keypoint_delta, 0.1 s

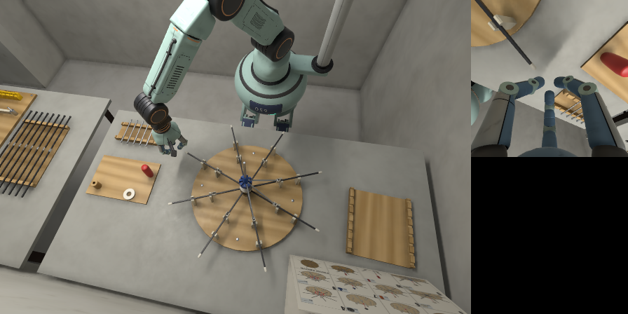R -272 829 498, -1 100 9, -99 -1 11, 19, tips 0 -18 147, 15 9 147, -15 9 146. Base. Camera 929, -5 88 47, 100 5 0

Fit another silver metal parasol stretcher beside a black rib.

R451506542503500493494500496t500499499i500501500m500501500 B500500500
